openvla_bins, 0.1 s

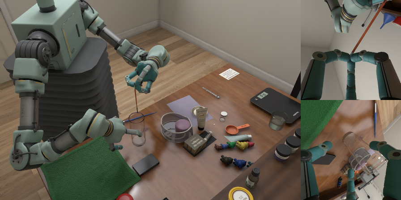R -94 140 992, 38 28 88, 49 -87 6, 92, tips 0 -54 146, 47 27 146, -47 27 147. L -55 -49 893, -39 58 -71, 53 78 34, 2, tips 0 8 133, 9 -5 132, -7 -3 133. Camera 862, -4 -75 -66

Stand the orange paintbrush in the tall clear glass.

128 128 128 128 128 128 166 128 128 128 128 128 128 128 128 128 130 133 133 129 128 129 0 128 128 128 128 128 128 128 128 128
